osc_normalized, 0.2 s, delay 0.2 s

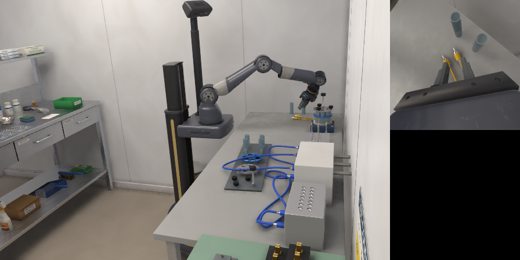R 585 231 80, -45 28 -85, 53 85 0, 31. Base. Camera 778 -1991 692, -37 88 -31, 93 36 -9

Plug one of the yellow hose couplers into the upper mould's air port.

[0.000, 0.000, 0.000, 0.000, 0.000, 0.000, 0.43, 0.000, 0.000, 0.000]
